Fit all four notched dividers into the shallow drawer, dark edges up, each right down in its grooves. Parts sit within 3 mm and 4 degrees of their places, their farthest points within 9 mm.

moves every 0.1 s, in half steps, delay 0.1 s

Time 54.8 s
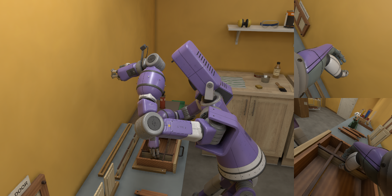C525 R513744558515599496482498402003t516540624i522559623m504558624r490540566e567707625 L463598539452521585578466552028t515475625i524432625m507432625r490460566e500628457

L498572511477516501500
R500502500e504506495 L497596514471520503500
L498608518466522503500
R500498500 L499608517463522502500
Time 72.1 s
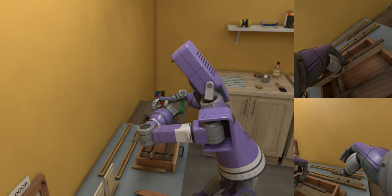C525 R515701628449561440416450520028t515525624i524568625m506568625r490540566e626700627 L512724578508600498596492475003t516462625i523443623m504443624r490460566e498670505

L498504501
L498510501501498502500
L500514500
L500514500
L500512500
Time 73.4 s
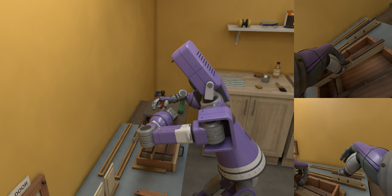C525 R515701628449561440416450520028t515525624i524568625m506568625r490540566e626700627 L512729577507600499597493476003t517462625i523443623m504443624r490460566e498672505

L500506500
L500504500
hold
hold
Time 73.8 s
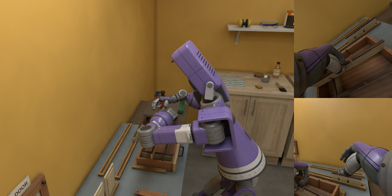C525 R515701628449561440416450520028t515525624i524568625m506568625r490540566e626700627 L512729578507600499597492476003t516462625i523443623m504443624r490460566e498673505

L500502500502500499500
L501502502
L501506502
L500510500
L500512500
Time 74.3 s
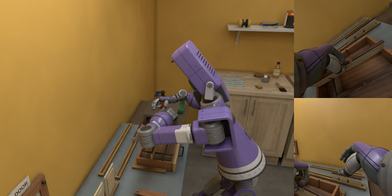C525 R515701628449561440416450520028t515525624i524568625m506568625r490540566e626700627 L512730578508600499597492476003t516462625i523443623m504443623r490460566e498673505

L499512498
L500514500501500502500
L501518502
L501518504
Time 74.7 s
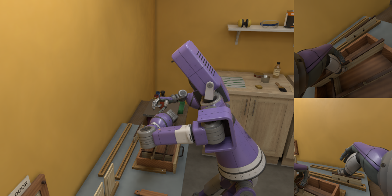C525 R515701628449561440416450520028t515525624i524568625m506568625r490540566e626700627 L512732577507600499597493476003t516462625i523444623m504443624r490460566e499674504

L502512506
L500508500
L498508494
L499508498
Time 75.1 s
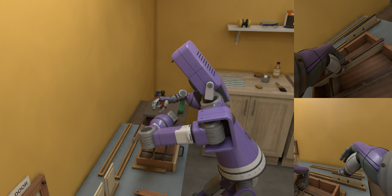C525 R515701628449562440416450520028t515525624i524568625m506568625r490540566e626700627 L512734577507600500597493476003t516462625i523444623m504443624r490460566e499675505

R500500500 L502506506
L501504504
L500506500
L499514498
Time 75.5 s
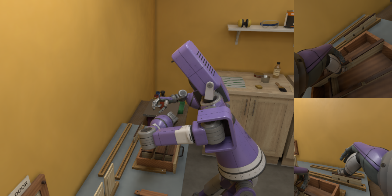C525 R515701628449561440416450520028t515525624i524568625m506568625r490540566e626700627 L512735578507600499597493476003t516462625i523444623m504443624r490460566e499675505

L500522500
L500526500
L500526500
L500522500
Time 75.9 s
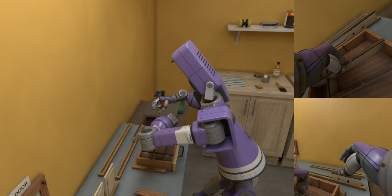C525 R515701628449561440416450520028t515525624i524568625m506568625r490540566e626700627 L512739577507600500597493476003t516462625i523443623m504443624r490460566e500677505

L500516500
hold
hold
hold
R484512513504502495500 Lt500488496i499505498m500504498
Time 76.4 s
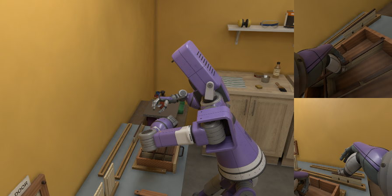C525 R515701628449561440416450520028t515525624i524568625m506568625r490540566e626700627 L512741578507600500597493476003t516462625i523444623m504444623r490460566e500678505

R467524526511504491500 L500504500t500499500i500500501m500501500
R447536540518506484500e463464553 Lt500501500i500499500m500499500
R431542545523506480500e449450564 L500502500t500501500i500499500m500498500
R421546544525508476500 Lt500501500i500498500m500498500
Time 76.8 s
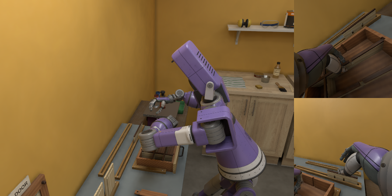C525 R508706633452569446413454519028t515525624i524568625m506568625r490540566e621696633 L512741578507600500597493476006t516464625i523442624m504443624r490460566e500678505

R416548540529510474500 L500494500t500502500i500497500m500497500
R416544529532512472500e413464543 L500474500t500512499i501490501m500491501
R416538514535512470500e400512511 L500452500t500511499i501489501m501491501
R420530483540512466500e392532492 L497436495501502497500t499507499i500492501m502495501e487474492
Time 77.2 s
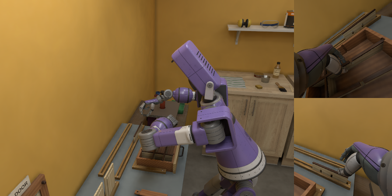C525 R491717642464586465407468516028t515525624i524568625m506568625r490540566e604686645 L512739578507600500597493476015t516468625i523438624m504438624r490460566e500677505

R430520452546514460500e385532482 L495426489498502494500i500498501m502498501e485468484
R453518435546516460500 L484432465498506482500i500501501e476468449
R484524429544516464500 L469456427496514462500e471476390
R507528438535512473500 L459480398504518447500e480496338
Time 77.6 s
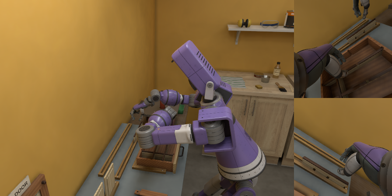C525 R478724635489599497402489518028t515525624i524568625m506568625r490540566e580692641 L511724574514599499595487473028t515475624i524431625m506432625r490460566e496670499

R510518457522506483500 L458494384518518443500
R508512476511502491500 L454502382538510449500
R505506490505502497500 L443502384559498459500
R503504493 L432492389567484475500
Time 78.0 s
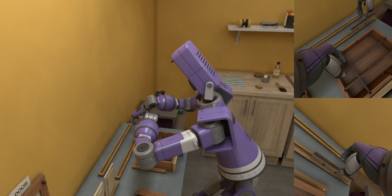C525 R480728626503599516403499523028t515525624i524568625m506568625r490540566e572696637 L504721551550586508580458458028t515475624i524431626m506432625r490460566e498672460

L425474401563474494500
L426458412553470508500
L431448416544468516500
L439446421536468519500
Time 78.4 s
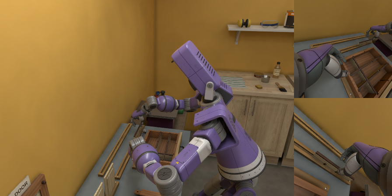C525 R481729625503599517403499524028t515525624i524568625m506568625r490540566e572697636 L489715530550568553585474454028t515475624i524431626m506432625r490460566e520671426

L443450425529468519500
L455462439520474516500
L472476461512484511500
R499500503501500497500 L485488481508490505500
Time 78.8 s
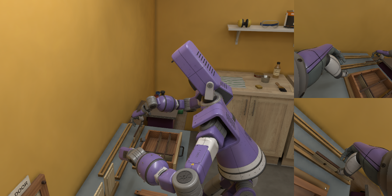C525 R481729625503599517403499524028t515525624i524568625m506568625r490540566e572697636 L476704515526560576596496471028t515475624i524431626m506432625r490460566e534663414

L491494489504494502500
R500500500500500500500 L495496492
L497498495501498502500
R500500500
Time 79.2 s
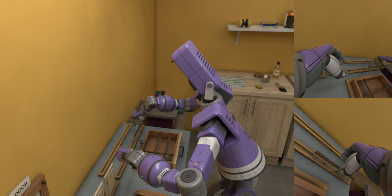C525 R481729625504598517403500524028t515525624i524568625m506568625r490540566e572696636 L473701511520558579597500476028t515475624i524431626m506432625r490460566e536662412

hold
hold
R500518500
R500538500
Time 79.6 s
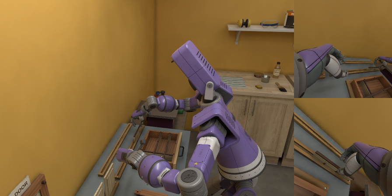C525 R481729625504598517403500524028t515525624i524568625m506568625r490540566e572697636 L473701511519558580597500476028t515475624i524431626m506432625r490460566e536661412

R500550500
R500552500
R499546498
R501536497
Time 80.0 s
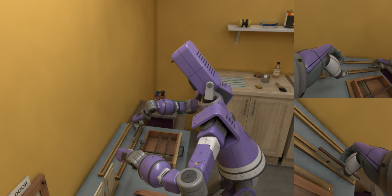C525 R481738626504598517403500524028t515525624i524568625m506568625r490540566e574700634 L473701511519558579597500476028t515475624i524431626m506432625r490460566e536661412

R500520500
hold
hold
hold
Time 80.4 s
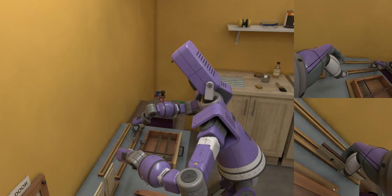C525 R481743625504598517403500524028t515525624i524568625m506568625r490540566e574701633 L473701511519558579597500476028t515475624i524431626m506432625r490460566e536661412

Rt500510500i498495500m497495501
Rt501512500i498490498m498493499
Rt501513499i498490497m499492498
Rt502512498i499490497m500491497
Ri499491497m500492498
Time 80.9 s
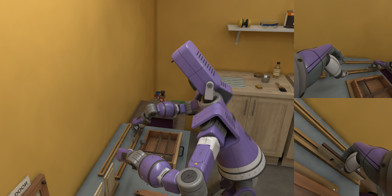C525 R481743625504598517403500524009t516536624i522559624m504562624r490540566e574701633 L473701511519558579597500476028t515475624i524431626m506432625r490460566e536661412

Rt502514496i499491497m500492498
Rt502519494m500492497
Rt501521492m501492496
Rt501522492i499492497m501492496
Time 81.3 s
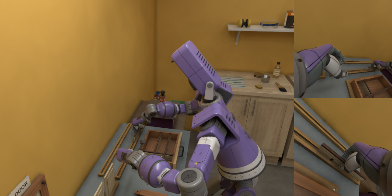C525 R481743625504598517403500524004t516538625i522557623m504557624r490540566e574701633 L473701511519558579597500476028t515475624i524431626m506432625r490460566e536661412

Rt501523491
Rt501523490
hold
R500498500
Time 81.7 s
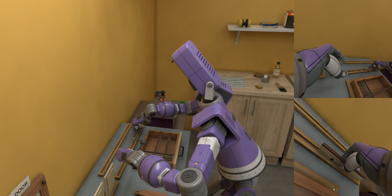C525 R481743625504598517403500524004t516539625i521557623m504558624r490540566e574701633 L473701511519558579597500476028t515475624i524431626m506432625r490460566e536661412

R500480500
R500458500
R500432500
R499416498
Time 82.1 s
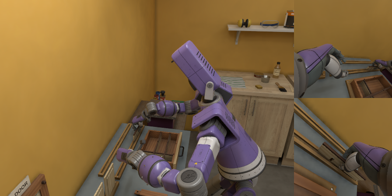C525 R481739625504598517403500524004t516540624i521558624m504558624r490540566e574700634 L473701511519558579597500476028t515475624i524431626m506432625r490460566e536661412

R500432500
R500454500
R500474500e494486509
R500484500
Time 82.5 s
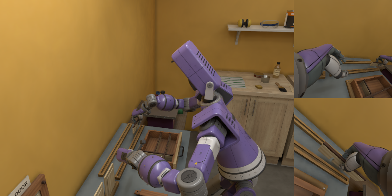C525 R481725625504598517403500524004t516540624i521558624m504558624r490540566e571696636 L473701511519558579597500476028t515475624i524431626m506432625r490460566e536661412

R500492500
R500496500
hold
hold
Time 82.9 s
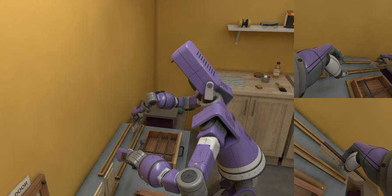C525 R481722625504598517403500524004t516540624i521558624m504558624r490540566e570694637 L473701511519558579597500476028t515475624i524431626m506432625r490460566e536662412

R511500488500486500500
R524500475500472500500
R538500463500458500500
R548502452499444498500
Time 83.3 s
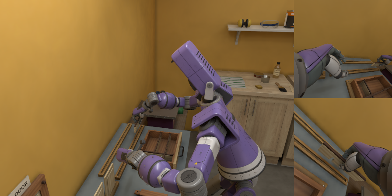C525 R483722623502598517401500514004t516540624i521558624m504558624r490540566e573694639 L473701511519558579597500476028t515475624i524431626m506432625r490460566e536662412

R554502443499436498500
R560500439499432498500
R560500439499432498500
R560502439499430498500
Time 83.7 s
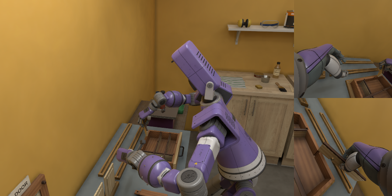C525 R494722611495598517405501469004t516540624i521558624m504558624r490540566e585688645 L473701511519558579597500476028t515475624i524431626m506432625r490460566e536662412

R559502437499430498500
R559502437499430498500
R560502439499428498500
R559502440499430498500
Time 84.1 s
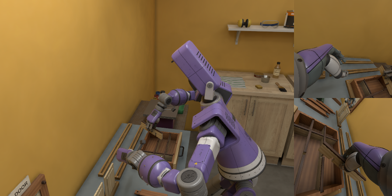C525 R508723598488598513433502425004t516540624i521558624m504558624r490540566e591681648 L473701511519558579597500476028t515475624i524431626m506432625r490460566e536662412

R553502446499438498500
R543504455499448498500
R528514470499464498500
R513522484500484500500
